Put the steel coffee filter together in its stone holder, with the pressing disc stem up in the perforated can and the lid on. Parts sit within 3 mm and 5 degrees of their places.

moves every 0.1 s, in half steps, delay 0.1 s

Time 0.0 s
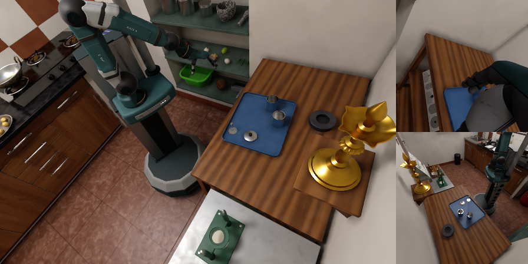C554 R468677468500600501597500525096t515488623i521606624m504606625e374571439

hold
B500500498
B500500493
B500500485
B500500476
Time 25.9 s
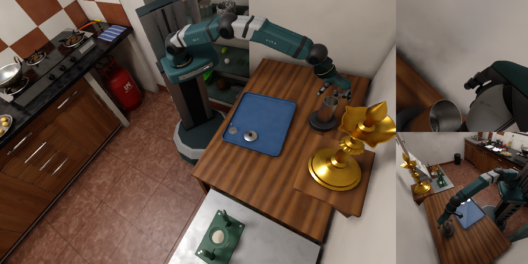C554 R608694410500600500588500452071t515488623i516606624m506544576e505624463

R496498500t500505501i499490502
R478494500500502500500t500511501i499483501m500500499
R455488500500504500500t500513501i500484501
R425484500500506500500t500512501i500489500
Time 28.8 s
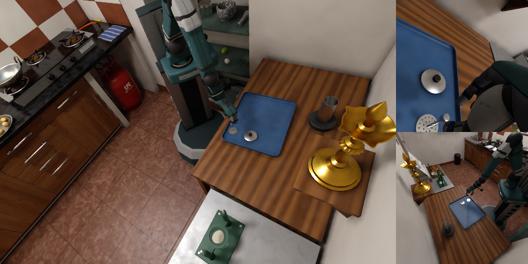C554 R496715412500600500553500415017t515524624i515569625m506544574e458582465

R500516496t500504500i500496500
R500534494
R500536496t500504500i500496500
R500528500t500504500i500496500
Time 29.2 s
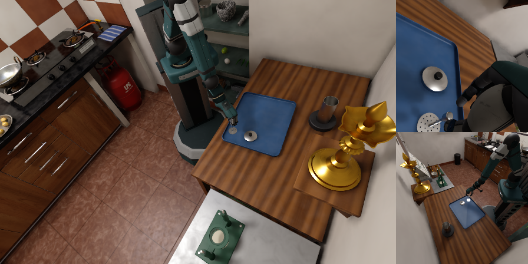C554 R496720411500600500553500415013t515527624i515566625m506543574e460585462

R499516503i500496500
Rt500503500i500496500
Rt500503500i501496500
Rt500503500i501496500
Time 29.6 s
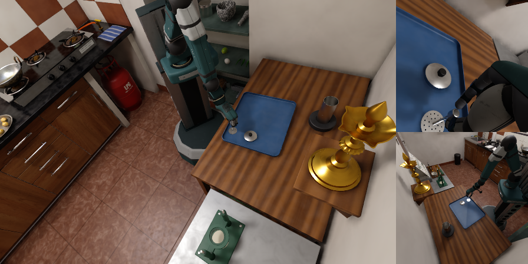C554 R496723411500600500553500415007t515531624i515562625m506543574e462587459

Rt500504500i501496500
Rt500504500i500496500
Rt500502500i500496500
Ri500498499
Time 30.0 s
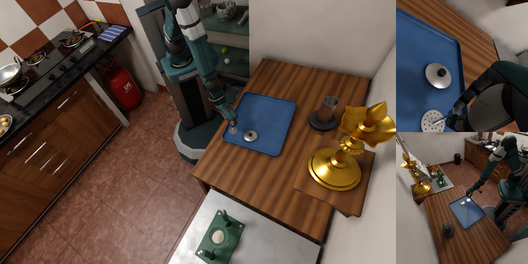C554 R496722411500600500553500415002t515534625i516558626m506543574e462587459

Rt500506498i501494498m500500498
Rt500508497i501493497m500500497
Rt500509498i501492498
Rm500500497
R500498500m500500497
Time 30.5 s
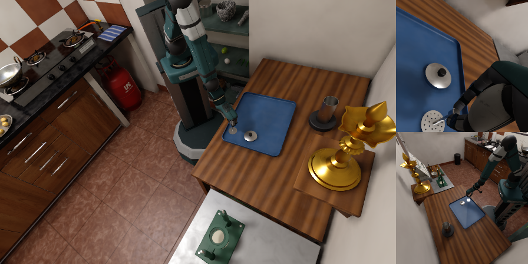C554 R496723411500600500553500415001t515535624i516558625m506544571e462587459

R500484500m500500497
R504466499
R523446500500496500500m500500497
R548436501500490500500
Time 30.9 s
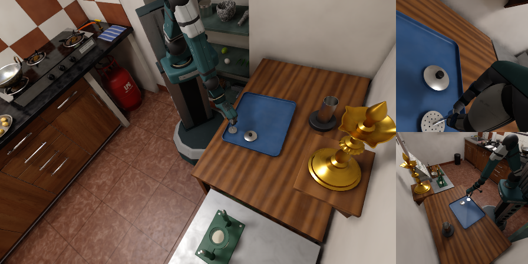C554 R497719411500600500553500415001t515535625i516558626m506544568e461585462

R573436500500484500500
R590442500500482500500m500500497
R599448501500482500500
R601452502500482500500
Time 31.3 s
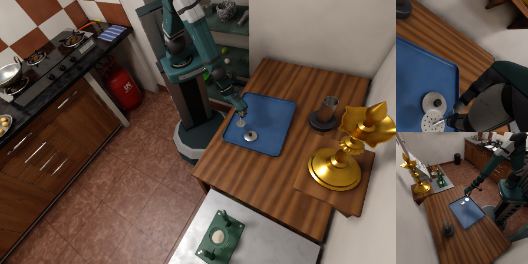C554 R510706411500600500562500421001t515535625i516558626m507544566e460580470

R604454503499484498500m500501498
R604456503499484498500
R605454505500484500500
R605456505500486500500
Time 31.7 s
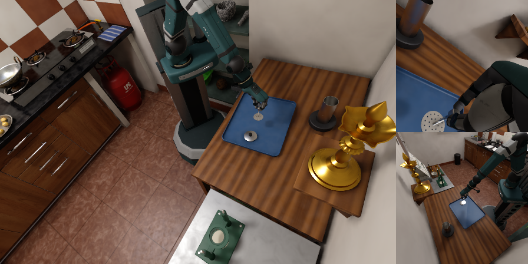C554 R532696410500600499571500430001t515535625i516558626m507545563e465581472

R604456503499488498500
R604456503499488498500
R606458503499488498500
R606462503500488500500
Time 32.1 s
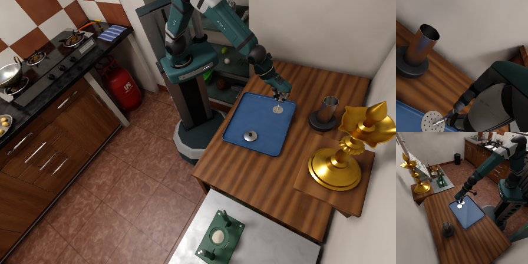C554 R557685410500600500579500439001t515535625i516558626m507545563e475586471

R608468504500488500500
R608474504499490498500
R610482501499490498500
R610488501499490498500
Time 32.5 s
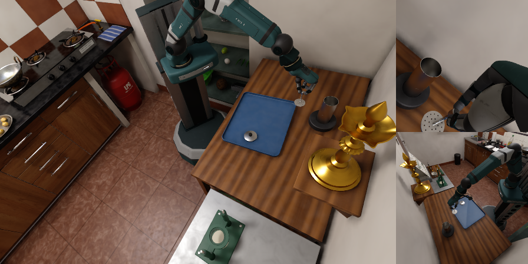C554 R580678410499600500584501445001t515535625i516558626m507545563e487597468

R606494503499492498500
R597498502499494498500
R580502502499494498500
R556504500
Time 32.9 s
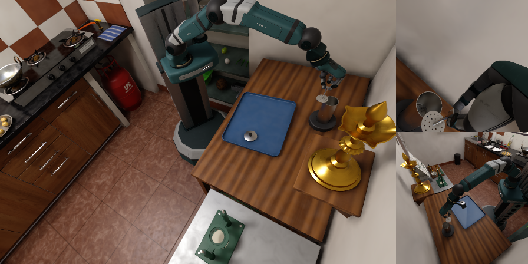C554 R602678410499600500587501451001t515535625i516558626m507545563e501615465

R530502499499498496500
hold
R501498502
hold
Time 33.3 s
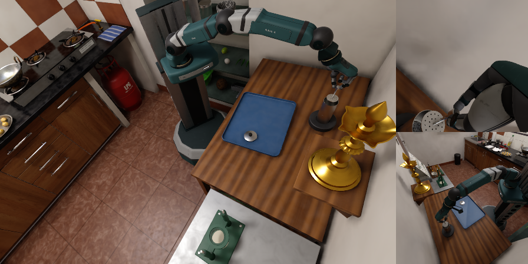C554 R607678410500600500588500452001t515535625i516558626m507545563e503620464

hold
R500504500499500498500
R498512501499500496500
R498522501
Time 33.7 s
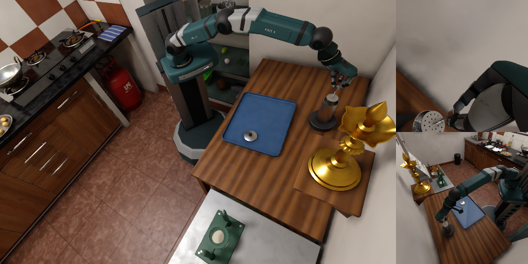C554 R608678410501600499588499452001t515535625i516558626m507545563e503619464

R500532500
R500546500
R500554500
R498556501
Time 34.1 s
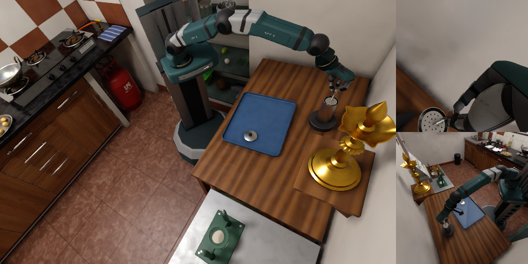C554 R608687410502600499588498452001t515535625i516558626m507545563e503620464

R500554500
R500550500
R500544500
R499530498
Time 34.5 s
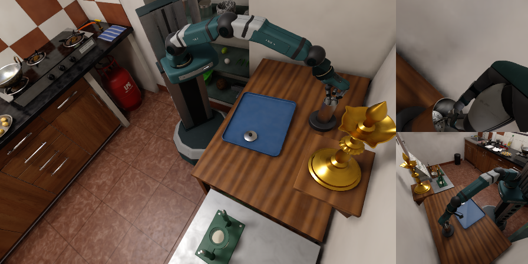C554 R608699411502600499588498452001t515535625i516558626m507545563e505624463

R497520499
R500510500
R500504500
hold
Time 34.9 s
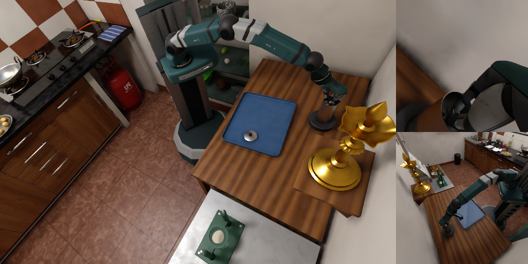C554 R607702410502600499588498452001t515535625i516558626m507545563e505626463

hold
hold
hold
R500496500t501504499i501496499
R500494500t500499500i500499500
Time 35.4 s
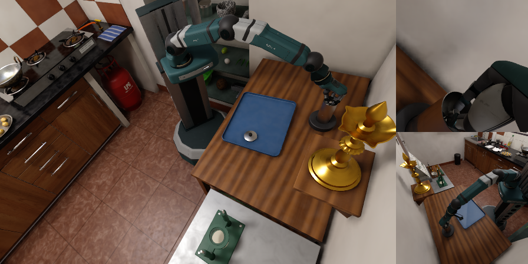C554 R607703410502600499588498452001t515535625i516558626m507545563e505626463

R500490500501500502500t500498500i500502500
R500486500t500496500i499504500
R500474500t500490499i499511499m500500502
R498462501i499511499m500497504
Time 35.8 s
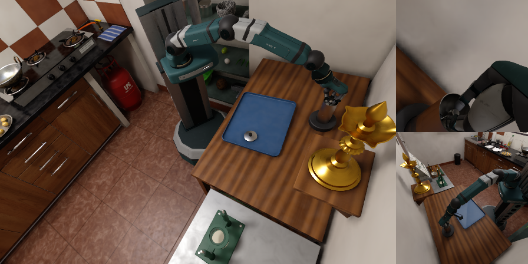C554 R608700410501600499588499452006t515532625i516560626m507545563e505625463

R498456501501500502500t500493500i500508500m500500505
R500460500t500498500i500503500m500498506
R502476499m500500506
R500492500i500499500m500500506
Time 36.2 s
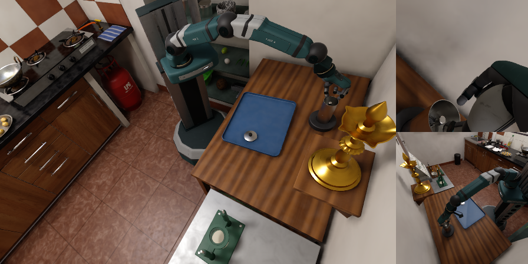C554 R608691410500600499588499452018t515524624i515570625m507543569e504623463

hold
hold
R475502497500502500500t500498500i500502500
R446504493500506500500
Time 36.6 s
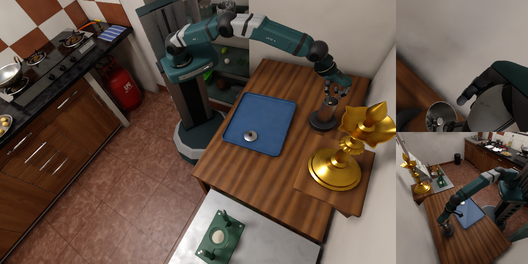C554 R608691410500600500588500452017t515524624i515569625m507544574e504622463

R417504489500508500500
R398508485500510500500
R389514484501512502500
R387520483501512502500
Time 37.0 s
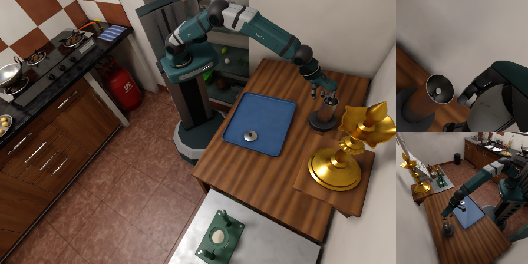C554 R592693408501600499585499447020t515522624i515571625m507544574e495607464

R389524482501512502500
R390528482501512502500
R391536484501514502500
R393542483501514502500
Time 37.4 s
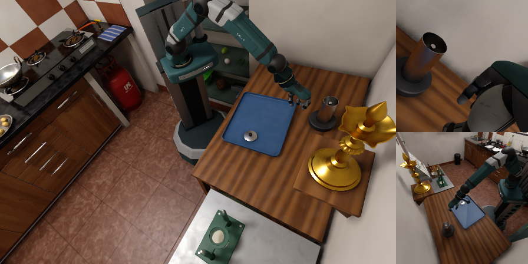C554 R568698405501600499580499439020t515522624i515572625m507544574e484596465

R397548483501514502500
R399554483501514502500
R401558482500516500500
R402562484500516500500
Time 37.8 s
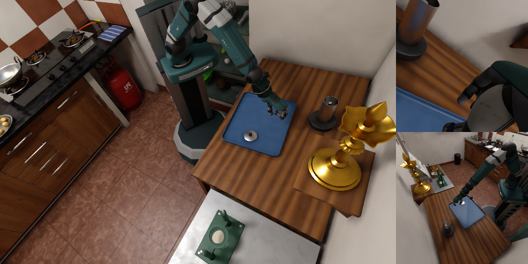C554 R546708403500600500573500431020t515522624i515572625m507544574e477593462

R404564485501514502500
R409562485501514502500
R424554486500514500500
R444540489500510500500
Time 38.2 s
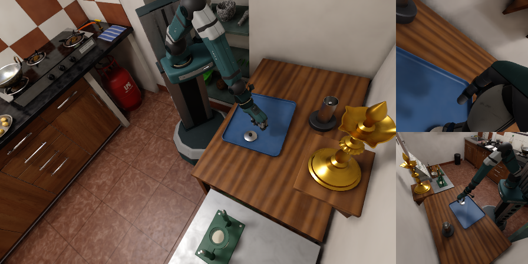C554 R526721400500600500564500423020t515522624i515572625m507544574e474595456

R468522495
hold
hold
R499498498500500500500
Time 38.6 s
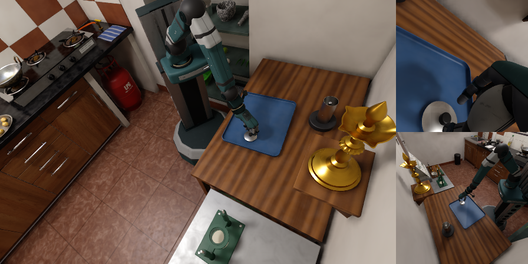C554 R518727399500600500561500421020t515522624i515572625m507544574e473597453

hold
hold
R499518498t500505500i500495500
R499534498
R499536498i500495500
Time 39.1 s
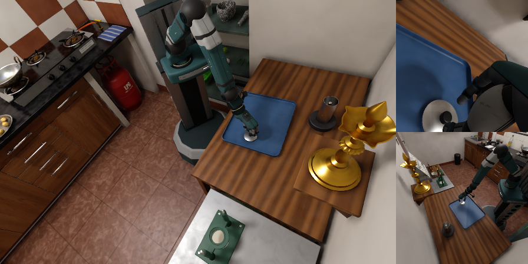C554 R518730399500600500561500420016t515525624i515568626m507544574e474599451

R500528500t500504500i500495500
Rt500504500i500495500
R500504500i500495500
Rt500504500i500494500
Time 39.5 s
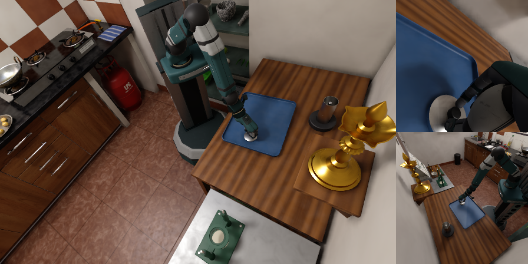C554 R518734399500600500561500420009t515530624i515563626m507544574e475602449

Rt500504500i500494500
Rt500504500i501494500
Rt501502499i501496498
Rt501506498i502492497m500500498
Rt501510497i502490496m500500497
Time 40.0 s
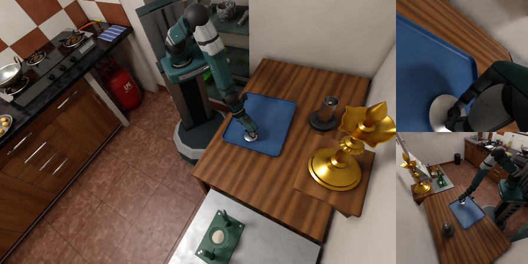C554 R518734399500600500561500420006t515530625i516559626m507544574e475602449

Ri501491497
Rt501511497i501490497m500500497
R500498500m500500497
R500486500m500500497
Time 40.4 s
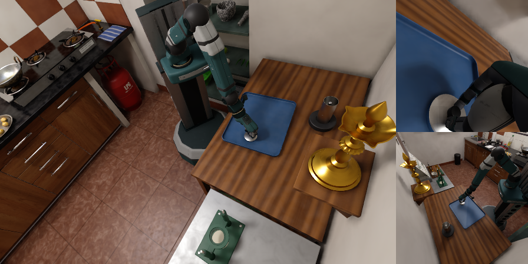C554 R518734399500600500561500420005t515531624i516559625m507544571e475602449

R503470501
R520452503500496500500m500500497
R545442506500492500500
R566438509500488500500
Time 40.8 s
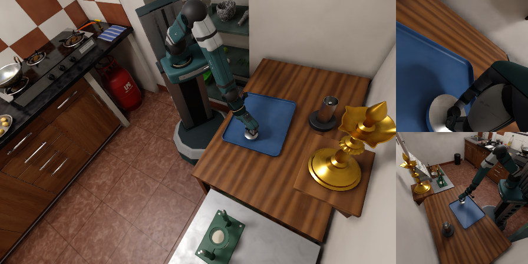C554 R521726399500600500562500422005t515532624i516559626m507544567e474596454

R579438511500486500500m500500497
R586440512500486500500
R589442514500486500500
R589444515500486500500m500501498
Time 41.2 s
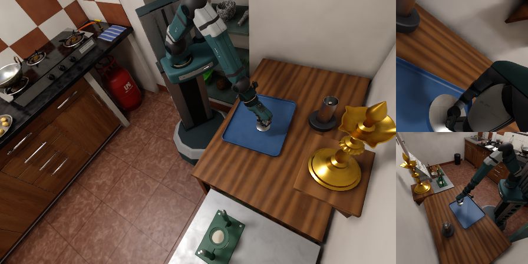C554 R538713401500600500570500428005t515532624i516559626m507544564e476593460

R589444515500486500500
R589444515500488500500
R589444515499488498500
R591448515499488498500
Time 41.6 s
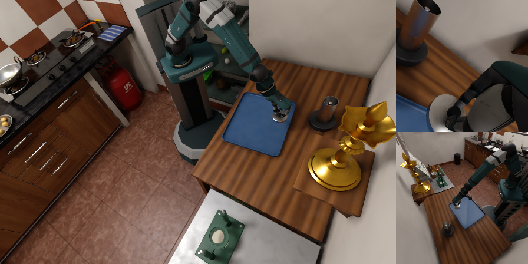C554 R555703403499600500576500435005t515532624i516559626m507545562e479594463

R594454516500488500500
R597460514500490500500
R597464514500490500500
R600470516499490498500
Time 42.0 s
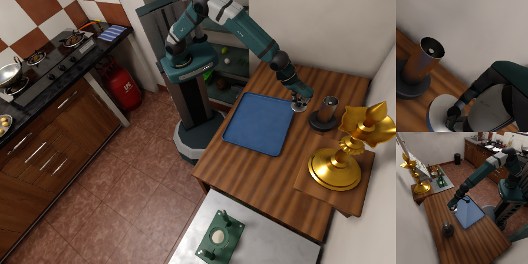C554 R575693406500600500581500442005t515532624i516559626m507545562e486598465

R601476517499490498500
R596484517499490498500
R589490515499492498500
R571494512499494498500
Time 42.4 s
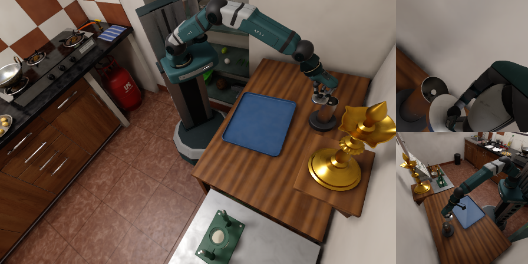C554 R596687409499600500586500449005t515532624i516559626m507545562e497610464

R550496509499496498500
R527496503
R509498501
hold
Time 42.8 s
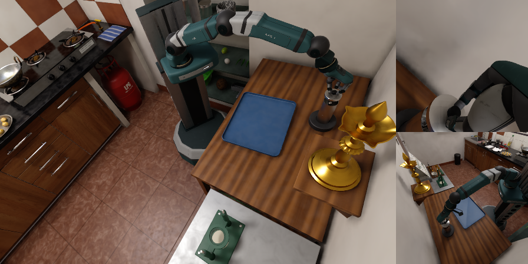C554 R607686410500600500587500451005t515532624i516559626m507545562e504621464

hold
R500510500499500498500
R499522498499500496500
R499532498
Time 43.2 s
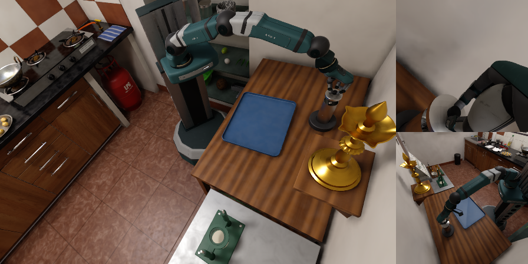C554 R607687410501600500587499451005t515532624i516559626m507545562e504621464

R499536498
R500532500
R500526500
R498514501
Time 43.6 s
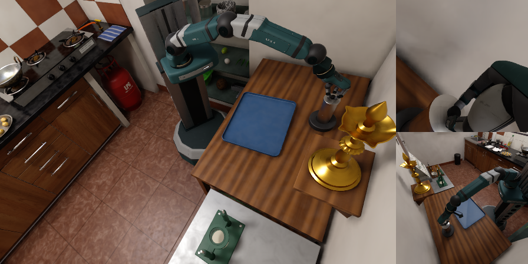C554 R607694410502600499587498451005t515532624i516559626m507545562e504623463

hold
hold
hold
hold
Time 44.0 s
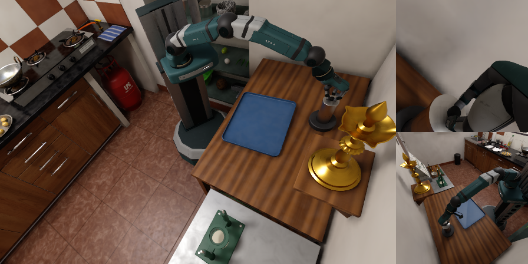C554 R607696410502600499587498451005t515532624i516559626m507545562e504623463

R500500500t500508498i501492498
R500502500501498502500t500503499i500497499
R500500500t500499500i500501500
R500492500t500497500i500503500
R498468501t500495500i499505500
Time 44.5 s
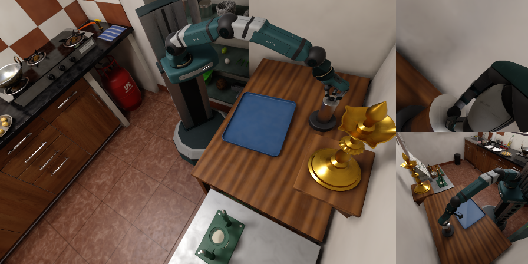C554 R607696410501600499588499452007t515530624i515560626m507545562e505624463

R496444501500500500500t500482500i500519499m500499505
R484424508t500479500i500523499m500499504
R470416516t500484500m499499508
R458430520501500502500i500509500m499499507
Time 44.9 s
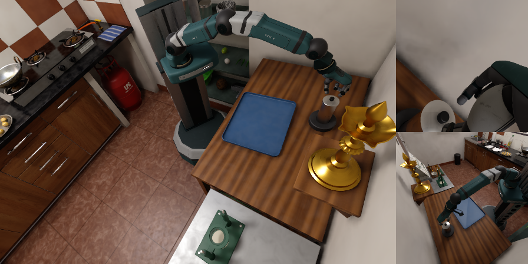C554 R605684411501600499588499452033t515513624i515580625m507544566e500614465

R458454520m499500506
R475478512m500500504
hold
R500500500
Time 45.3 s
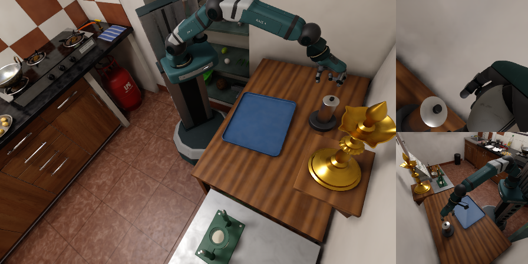C554 R598675415500600499588499452040t515509624i515585625m506544573e495605468

hold
hold
hold
hold
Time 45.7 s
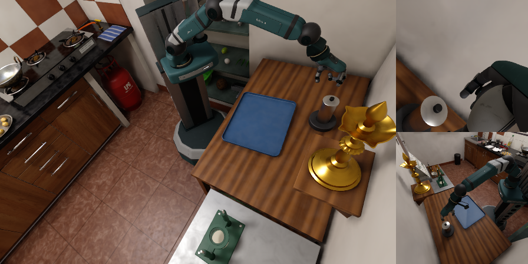C554 R598675415500600499588500452040t515509624i515585625m506543574e496605468

hold
hold
hold
hold
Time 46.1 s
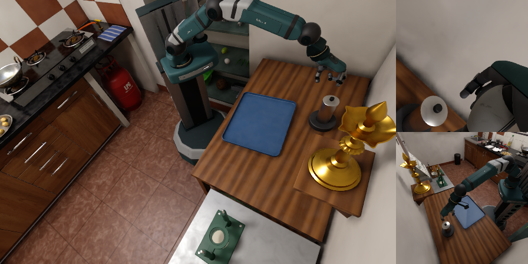C554 R598675415500600499588500452040t515509624i515585625m506543574e496605468

hold
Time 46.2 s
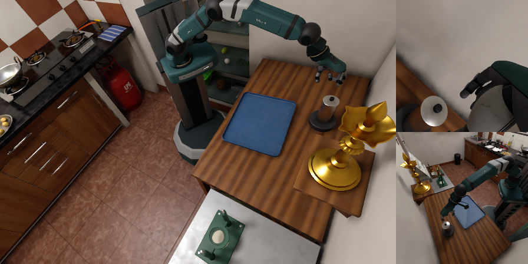C554 R599675415500600499588500452040t515509624i515585625m506543574e496605468

hold
hold
hold
hold
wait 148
done
